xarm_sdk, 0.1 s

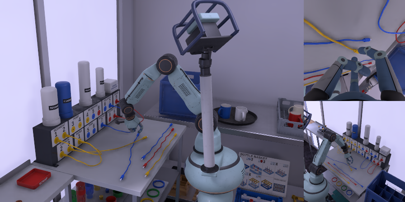R 430 -67 69, -2 -50 -87, -17 -85 50, 29, tips 0 28 102, 17 10 146, -17 10 146. Base. Camera -283 1545 889, 33 -88 -33, -93 -36 2
arm.set_servo_cartesian([430.3, -67.5, 68.6, 150.2, -3.9, -9.0])
arm.set_gripper_position(171)
arm.move_thumb(0.0, 28.2, 102.5)
arm.move_index(17.1, 9.6, 146.5)
arm.move_middle(-16.5, 9.7, 146.4)
base.move(0.0, 0.0, 0.0)

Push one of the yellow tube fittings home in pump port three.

arm.set_servo_cartesian([404.0, -106.2, 58.0, 151.4, -0.7, -19.8])
arm.set_gripper_position(166)
arm.move_thumb(0.0, 28.1, 102.2)
arm.move_index(17.4, 8.9, 146.5)
arm.move_middle(-16.4, 9.2, 146.2)
